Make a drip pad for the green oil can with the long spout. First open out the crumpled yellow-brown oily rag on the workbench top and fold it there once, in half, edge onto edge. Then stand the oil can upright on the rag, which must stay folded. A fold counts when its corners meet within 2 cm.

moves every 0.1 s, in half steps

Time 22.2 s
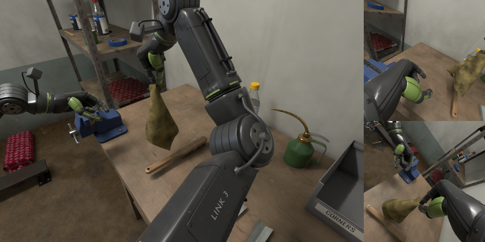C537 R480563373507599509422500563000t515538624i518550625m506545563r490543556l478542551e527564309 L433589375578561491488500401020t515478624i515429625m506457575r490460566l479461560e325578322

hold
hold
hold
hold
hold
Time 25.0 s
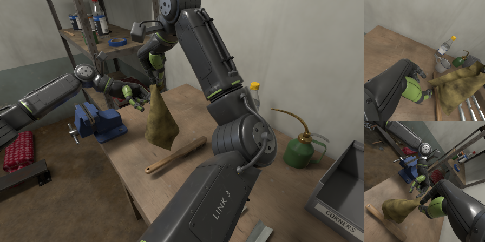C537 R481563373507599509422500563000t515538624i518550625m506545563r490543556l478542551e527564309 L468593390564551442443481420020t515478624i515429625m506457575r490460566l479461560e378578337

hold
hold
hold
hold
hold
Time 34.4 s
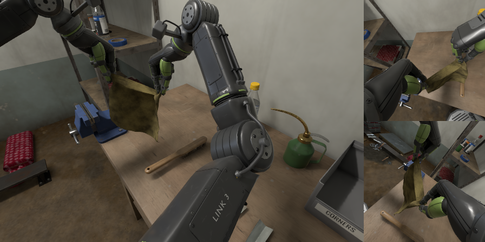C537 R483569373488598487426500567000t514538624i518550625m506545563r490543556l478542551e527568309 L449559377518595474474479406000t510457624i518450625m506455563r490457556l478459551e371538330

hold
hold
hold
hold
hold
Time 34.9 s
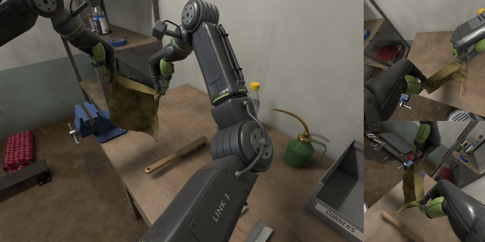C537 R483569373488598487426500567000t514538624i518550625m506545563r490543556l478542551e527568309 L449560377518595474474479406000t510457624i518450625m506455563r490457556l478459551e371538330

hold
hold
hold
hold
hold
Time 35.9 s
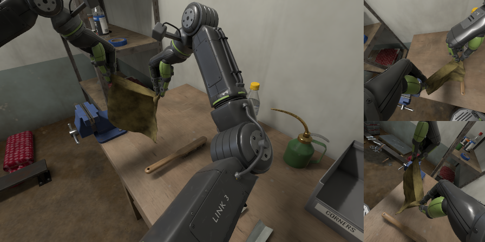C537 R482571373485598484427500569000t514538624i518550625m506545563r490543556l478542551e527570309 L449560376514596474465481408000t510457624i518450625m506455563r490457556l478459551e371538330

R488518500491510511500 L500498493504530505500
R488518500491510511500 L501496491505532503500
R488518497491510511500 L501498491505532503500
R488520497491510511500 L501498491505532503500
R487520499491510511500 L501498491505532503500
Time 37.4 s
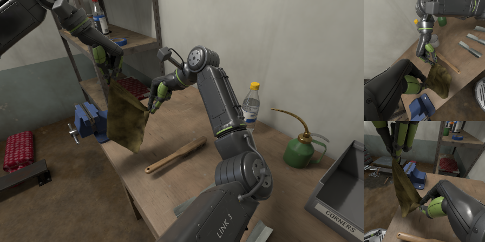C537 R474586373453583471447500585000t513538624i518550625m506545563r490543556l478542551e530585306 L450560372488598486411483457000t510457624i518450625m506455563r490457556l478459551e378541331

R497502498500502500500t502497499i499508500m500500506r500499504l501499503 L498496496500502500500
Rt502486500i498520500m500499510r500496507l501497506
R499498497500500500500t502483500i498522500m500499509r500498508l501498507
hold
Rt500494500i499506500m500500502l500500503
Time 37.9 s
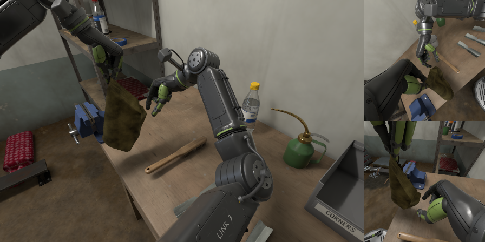C537 R474586373452583471448500585019t515523624i515571625m506543573r490540565l479539558e530586305 L450559372487598486411483458000t510457624i518450625m506455563r490457556l478459551e379541331

hold
Rr500500501
hold
hold
R503500495500506504500
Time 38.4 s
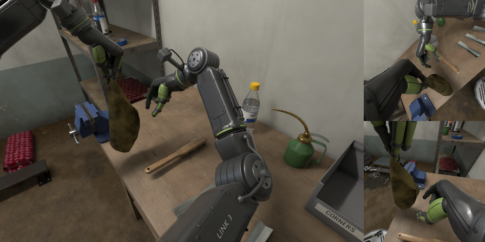C537 R474586373452583471448500585021t515522624i515572625m506543574r490540566l479539559e530586305 L450559372487598486411483458000t510457624i518450625m506455563r490457556l478459551e379541331

R512502491498512508500
R523504488496516511500
R529504487495520516500
R531506486494522518500e533520459
R531506486494522518500
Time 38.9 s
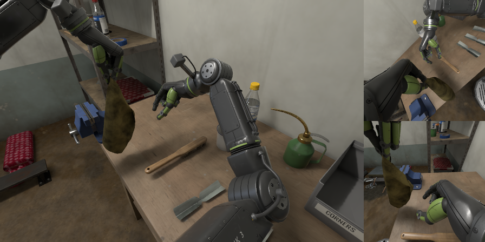C537 R480588371439575476462498592021t515522624i515572625m506543574r490540566l479539559e537591297 L450559372487598486411483458000t510457624i518450625m506455563r490457556l478459551e379541331

R530506485494524518500
R529506487494524518500
R526504487494520515500
R521504489496516511500
R515502490497512510500
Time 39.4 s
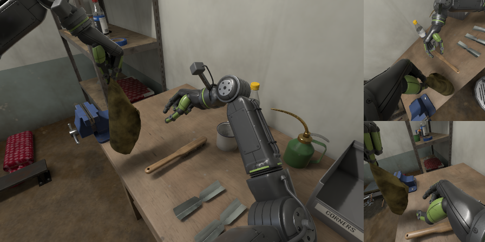C537 R487589368425565486481499598021t515522624i515572625m506543574r490540566l479539559e544596286 L450559372487598486411483458000t510457624i518450625m506455563r490457556l478459551e379541331

R511502493498510508500
R505498496
hold
hold
hold
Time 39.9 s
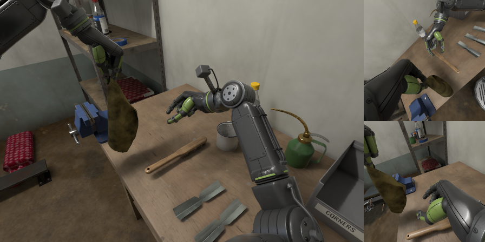C537 R489589368422562488485500599021t515522624i515572625m506543574r490540566l479539559e545596284 L450559372487598486411483458000t510457624i518450625m506455563r490457556l478459551e379541331

hold
hold
hold
hold
hold
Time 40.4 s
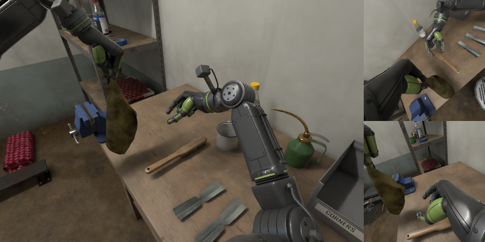C537 R489589368422562488485500599021t515522624i515572625m506543574r490540566l479539559e545596284 L450559372487598486411483458000t510457624i518450625m506455563r490457556l478459551e379541331

hold
hold
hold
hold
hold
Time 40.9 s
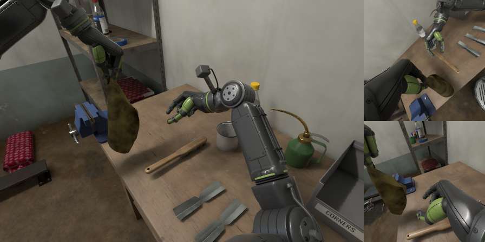C537 R489589368422562488485500599021t515522624i515572625m506543574r490540566l479539559e545596284 L450559372487598486411483458000t510457624i518450625m506455563r490457556l478459551e379541331

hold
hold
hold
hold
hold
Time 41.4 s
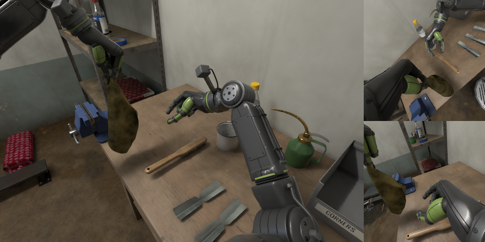C537 R489589368422562488485500599021t515522624i515572625m506543574r490540566l479539559e545596284 L450559372487598486411483458000t510457624i518450625m506455563r490457556l478459551e379541331

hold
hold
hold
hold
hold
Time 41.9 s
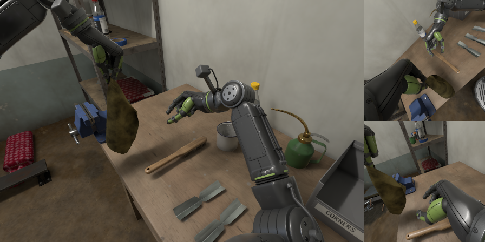C537 R489589368422562488485500599021t515522624i515572625m506543574r490540566l479539559e545596284 L450559372487598486411483458000t510457624i518450625m506455563r490457556l478459551e379541331

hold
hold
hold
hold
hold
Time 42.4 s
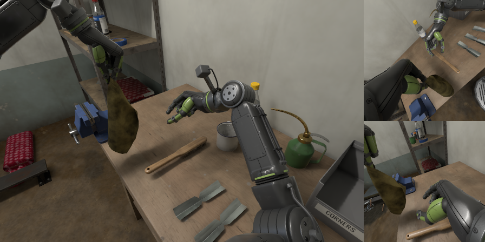C537 R489589368422562488485500599021t515522624i515572625m506543574r490540566l479539559e545596284 L450559372487598486411483458000t510457624i518450625m506455563r490457556l478459551e379541331

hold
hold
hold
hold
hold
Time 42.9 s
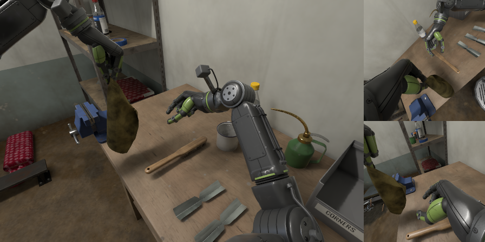C537 R489589368422562488485500599021t515522624i515572625m506543574r490540566l479539559e545596284 L450559372487598486411483458000t510457624i518450625m506455563r490457556l478459551e379541331

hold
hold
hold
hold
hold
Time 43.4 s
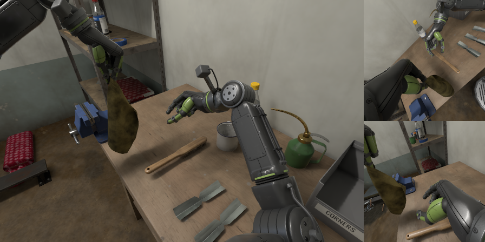C537 R489589368422562488485500599021t515522624i515572625m506543574r490540566l479539559e545596284 L450559372487598486411483458000t510457624i518450625m506455563r490457556l478459551e379541331

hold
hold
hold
L498498496508502502500
L497498494517506503500
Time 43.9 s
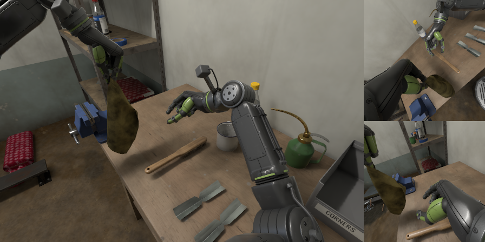C537 R489589368422562488485500599021t515522624i515572625m506543574r490540566l479539559e545596284 L450559372487598488411483458000t510457624i518450625m506455563r490457556l478459551e378541331

L497498494525508505500
L497500494529510506500
L498500492531512507500e477488496
L498498492533512508500
L498498492533510508500
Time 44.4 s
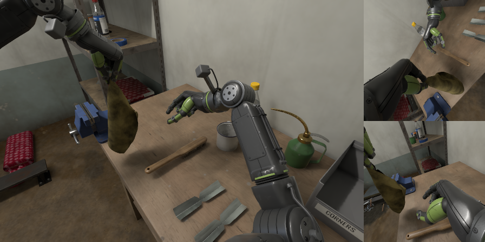C537 R489589368422562488485500599021t515522624i515572625m506543574r490540566l479539559e545596284 L450559372481597516408488463000t510457624i518450625m506455563r490457556l478459551e372539330

L498500492531510507500
L497500494532512505500
L497500494534512506500
L497500494533510508500
L498502492533510508500
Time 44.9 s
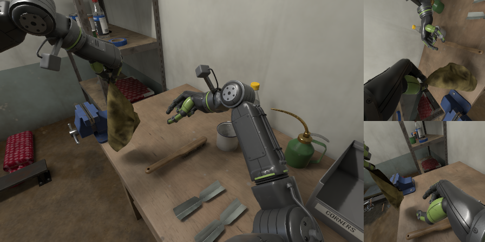C537 R489589368422562488485500599021t515522624i515572625m506543574r490540566l479539559e545596284 L450560371477586546405492469000t510457624i518450625m506455563r490457556l478459551e367537329

L498502492531512507500
L497502494531512507500
L498500496529510506500
L496500495523508504500e491492495
L498500496519506504500
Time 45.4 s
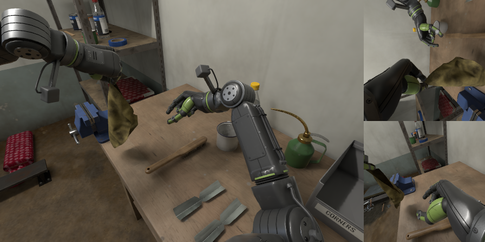C537 R489589368422562488485500599021t515522624i515572625m506543574r490540566l479539559e545596284 L450560371478569569403493476000t509457624i518450625m506455563r490457556l478459551e362536328

L498500496514504504500
L498500496508502502500
hold
hold
hold
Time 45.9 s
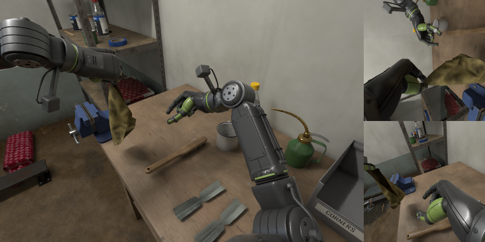C537 R489589368422562488485500599021t515522624i515572625m506543574r490540566l479539559e545596284 L450560371478564574403493478000t509457624i518450625m506455563r490457556l478459551e362536328

hold
L496498500
hold
hold
hold
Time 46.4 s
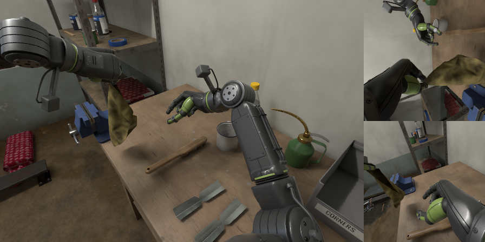C537 R489589368422562488485500599021t515522624i515572625m506543574r490540566l479539559e545596284 L450560371478564574403493478000t509457624i518450625m506455563r490457556l478459551e362536328

hold
hold
hold
hold
hold
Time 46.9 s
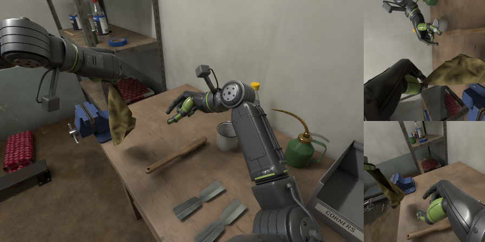C537 R489589368422562488485500599021t515522624i515572625m506543574r490540566l479539559e545596284 L450560371478564574403493477000t509457624i518450625m506455563r490457556l478459551e362536328

hold
hold
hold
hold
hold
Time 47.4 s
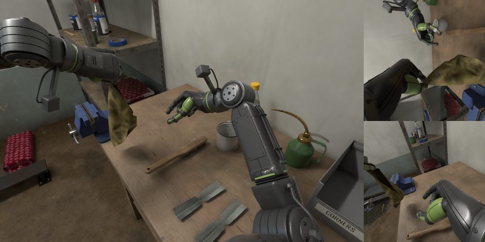C537 R489589368422562488485500599021t515522624i515572625m506543574r490540566l479539559e545596284 L450560371478564574403493477000t509457624i518450625m506455563r490457556l478459551e362536328

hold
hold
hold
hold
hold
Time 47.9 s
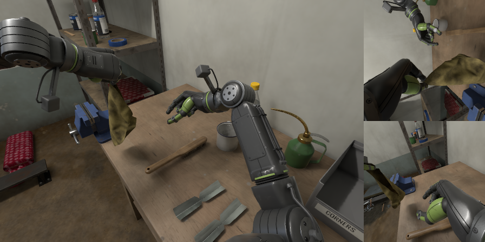C537 R489589368422562488485500599021t515522624i515572625m506543574r490540566l479539559e545596284 L450560371478564574403493478000t509457624i518450625m506455563r490457556l478459551e362536328

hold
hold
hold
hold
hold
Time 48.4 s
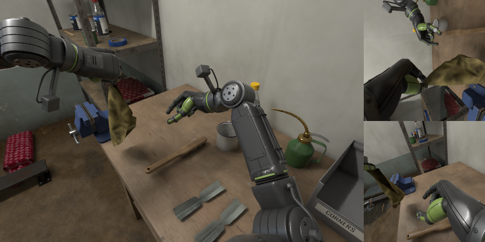C537 R489589368422562488485500599021t515522624i515572625m506543574r490540566l479539559e545596284 L450560371478564574403493478000t509457624i518450625m506455563r490457556l478459551e362536328

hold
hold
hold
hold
R488494497496496500500t500504500i500496500 L495498497500508500500
R476488497493488500500 L494496494500516500500
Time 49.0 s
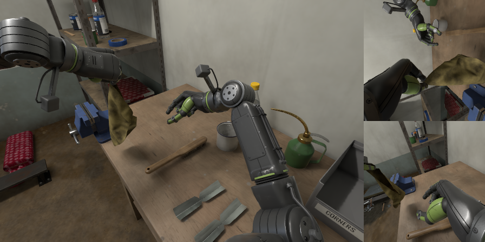C537 R488589368422561487484501599020t515522624i515571625m506543574r490540566l479539559e545596285 L450560371480564574402493480000t509457624i518450625m506455563r490457556l478459551e361536328

R462482498489482498500i500496500 L492496493501524498500
R453480498485478498500t500499500i500499500 L493498491501530498500
R448478497485476498500t500505499i500495499m500500499r500500499l500500499 L491500492500534500500
R451478497485476498500t500502500i500498500m500500501r500499500l501500500 L493498491500534500500
R451478497484478500500t500506499i500494499m500500499r500500499 L493498491498534499500
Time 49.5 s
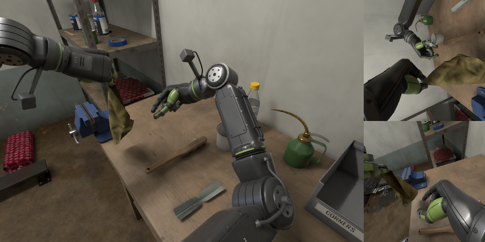C537 R477585366428559464465514593012t515528624i515566625m506543573r490540566l479539559e537592297 L449560370500563577400493506000t509457624i518450625m506455563r490457556l478459551e352542329

R451478497484478500500t500499501i500501501m500500501r500500501l500500501 L494498490498534499500
R449480496485476498500t500505499i500495499m500500499r500500499l500500499 L493498491500532500500
R449480496485476498500t500497501i500502501m500500501r500500501l500500501 L492496493500532500500
R455482497487480499500t500499500 L492498493500530500500e485522503
R463484496488484500500t500497501l500500501 L494498494500524500500e487518502
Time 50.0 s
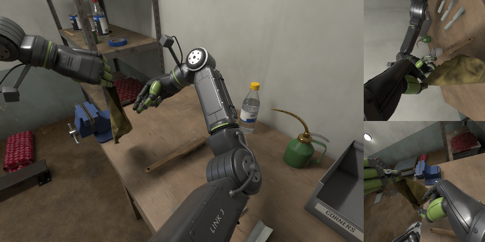C537 R465580365438553442447527581011t515528624i515565625m506543574r490540566l479539560e525585309 L449560368523564573407493535000t509457624i518450625m506455563r490457556l478459551e346549330

R472488497491486499500 L497498494500520500500e496514502
R480490495494490499500 L499498495500514500500
R489494496 L499498497500508500500
hold
R499498497500500500500 L499498497
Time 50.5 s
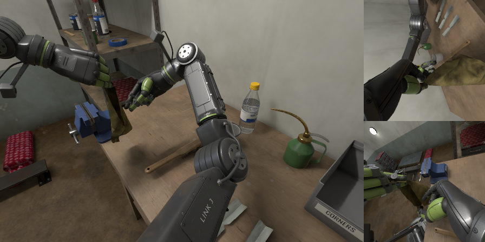C537 R461578364443551435442531575012t515527624i515566626m506543574r490540567l479539560e520582313 L449560368531564570411493546000t509457624i518450625m506455563r490457556l478459551e345551330

hold
hold
hold
hold
L499498497
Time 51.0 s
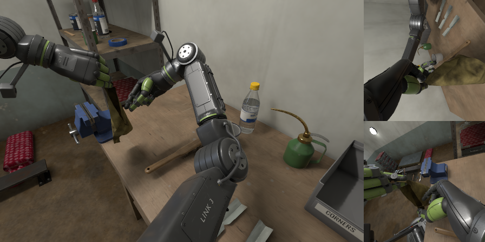C537 R461578364443550435442531575012t515527624i515566626m506543574r490540567l479539560e520582313 L449560368531564570411493545000t509457624i518450625m506455563r490457556l478459551e345551330

hold
hold
hold
hold
hold
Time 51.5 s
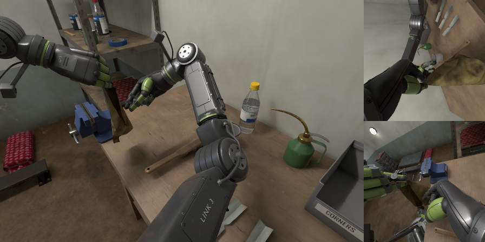C537 R461578364443550435442531575012t515527624i515566626m506543574r490540567l479539560e520582313 L449560368531564571411493545000t509457624i518450625m506455563r490457556l478459551e345551330

hold
hold
hold
hold
hold
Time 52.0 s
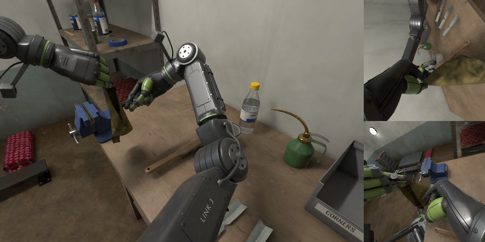C537 R461578364443550435442531575012t515527624i515566626m506543574r490540567l479539560e520582313 L449560368531564571411493545000t509457624i518450625m506455563r490457556l478459551e345551330

L499498497
hold
hold
hold
hold
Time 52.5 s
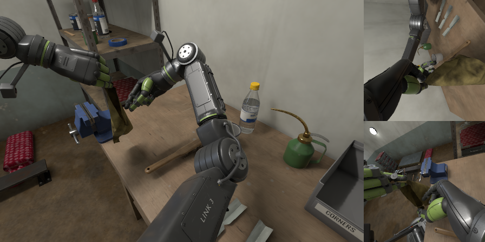C537 R461578364443550435442531575012t515527624i515566626m506543574r490540567l479539560e520582313 L449560368531564571411493545000t509457624i518450625m506455563r490457556l478459551e345551330

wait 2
R500496488t500504499i500496499r500500499
R502496478t501511497i501490497m500500498r500500498l500500498
R496500472t500505499i500495499m499500500r500500499l500500499
R485506470t501509498i501491498m500500498r500500498l500500498
R476512474t501513496i502488496m500500497r500500497l501501497
